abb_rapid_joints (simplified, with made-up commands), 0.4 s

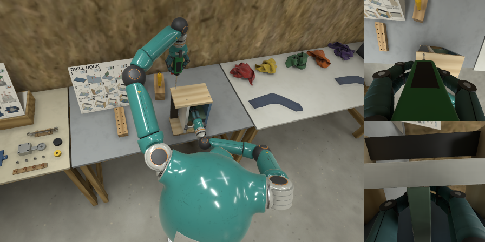R joints 62 12 -83 91 141 61 -81, 491 187 148, 85 52 0, 0 1 100, 9, tips 0 -15 145, 12 11 146, -12 11 146. L joints 123 65 -94 67 -63 104 -30, 503 296 434, 1 0 -100, 54 -84 1, 35, tips 0 25 144, 12 -27 146, -12 -26 146. Torso joints 490. Base. Camera -379 83 1235, 58 10 -81, 27 -96 7
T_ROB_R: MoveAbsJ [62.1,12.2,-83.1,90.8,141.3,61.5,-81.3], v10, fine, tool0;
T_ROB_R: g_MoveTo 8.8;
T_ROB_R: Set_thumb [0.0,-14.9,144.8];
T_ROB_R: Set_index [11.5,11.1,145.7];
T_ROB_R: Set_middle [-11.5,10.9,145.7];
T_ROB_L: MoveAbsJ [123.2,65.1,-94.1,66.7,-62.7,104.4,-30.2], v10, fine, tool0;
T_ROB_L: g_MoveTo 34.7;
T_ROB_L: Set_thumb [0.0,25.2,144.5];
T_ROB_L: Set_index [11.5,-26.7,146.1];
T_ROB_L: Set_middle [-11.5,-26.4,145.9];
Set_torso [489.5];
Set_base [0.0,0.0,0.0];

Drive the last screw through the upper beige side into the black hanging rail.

T_ROB_R: MoveAbsJ [62.7,12.4,-82.8,91.5,141.6,61.6,-81.9], v20, fine, tool0;
T_ROB_R: g_MoveTo 0.0;
T_ROB_R: Set_thumb [0.0,25.2,117.8];
T_ROB_R: Set_index [11.5,-23.0,122.8];
T_ROB_R: Set_middle [-11.5,-21.2,125.7];
T_ROB_L: MoveAbsJ [122.5,65.9,-94.3,68.5,-62.7,103.2,-29.9], v40, fine, tool0;
T_ROB_L: g_MoveTo 19.9;
T_ROB_L: Set_thumb [0.0,-18.1,117.9];
T_ROB_L: Set_index [11.5,10.1,130.1];
T_ROB_L: Set_middle [-11.5,9.9,130.2];
Set_torso [487.5];
Set_base [0.2,-0.1,0.0];
